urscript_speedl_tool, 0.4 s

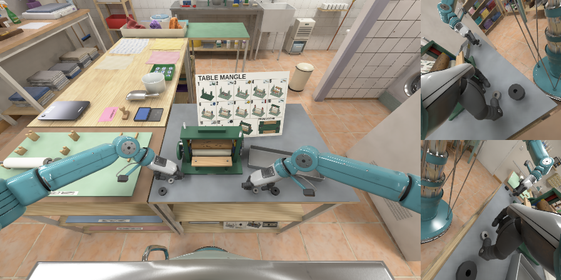R 175 576 236, 0 100 0, -100 0 0, 21, tips 17 23 106, 16 74 108, 6 44 74. L -159 577 278, 0 100 0, -100 0 0, 20, tips 17 -23 107, 17 -71 108, 6 -44 73. Base. Head 0 50. Camera 595, 0 77 64, 100 0 0

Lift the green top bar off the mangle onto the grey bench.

speedl(in_tool([-0.029, 0.034, -0.182, 0.01, -0.01, 0.62]), a=5) # right
rq_move(203) # right
set_thumb([0.000, 0.000, 0.000]) # right
set_index([0.000, -0.003, 0.001]) # right
set_middle([0.000, 0.000, 0.000]) # right
speedl(in_tool([0.001, 0.000, -0.164, 0.00, 0.00, 0.00]), a=5) # left
rq_move(202) # left
set_thumb([0.000, 0.000, 0.000]) # left
set_index([0.000, 0.000, 0.000]) # left
set_middle([0.000, 0.000, 0.000]) # left
set_base([0.000, 0.000, 0.000])
set_head([0.00, 0.00])
